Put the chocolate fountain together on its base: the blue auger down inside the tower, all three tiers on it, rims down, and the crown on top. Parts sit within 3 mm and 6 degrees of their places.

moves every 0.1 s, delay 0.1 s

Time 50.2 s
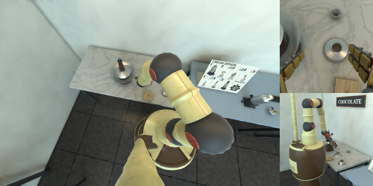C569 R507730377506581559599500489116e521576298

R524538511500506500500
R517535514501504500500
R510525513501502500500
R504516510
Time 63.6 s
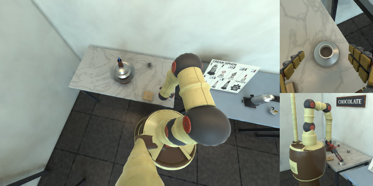C569 R568748348535582546580500441116e545588308

hold
hold
R503504501501501500460
R504508503501501500460
R504508504500500501460
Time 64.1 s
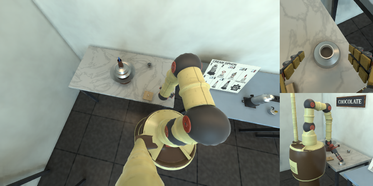C569 R569749349535581547580500440116e545589309

R504505504
R503503500500500500460
R501500499500500500460
R500498499500500500460
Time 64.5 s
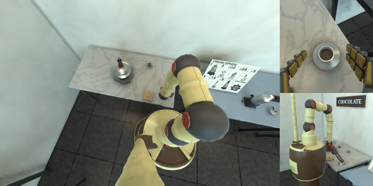C569 R570752350535581546580500440101e546592310

R501498500501500500460
R501499499501500500460
R501499499500500500460
R500498500500500500460
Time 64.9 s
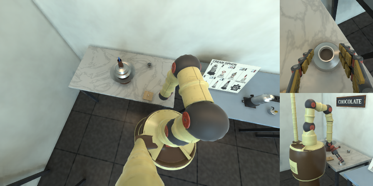C569 R570752350535581547580500440065e546592310

R500498500500500500460
R500498499500500500460
R501499499500500500490
R501499499500500500490
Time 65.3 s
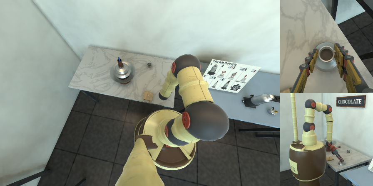C569 R570752350535581547580500440045e546592310

R501499499500500500490
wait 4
R501499498
hold
hold
hold
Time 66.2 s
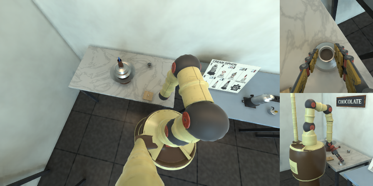C569 R570752350535581547580500440044e546592310

R499487500500499500500
R496475501
R487466507500496500500
R477462511500493500500
